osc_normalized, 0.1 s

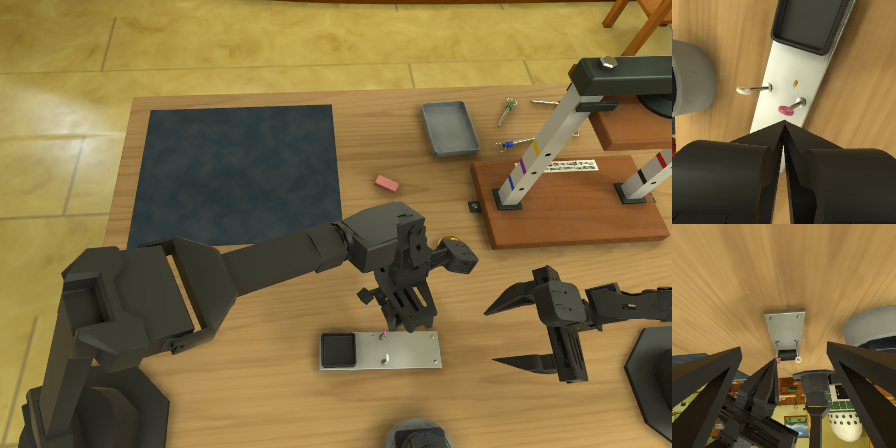R 149 -127 855, 4 70 -72, -100 6 0, 66. L 183 13 818, -41 -3 -91, 89 20 -41, 0. Camera 19 139 1472, 47 -6 -88, -7 -100 3

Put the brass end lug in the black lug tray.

[0.000, 0.000, 0.000, -0.002, -0.003, 0.004, -1.00, 0.000, 0.003, 0.003, 0.009, -0.061, 0.069, 1.00]
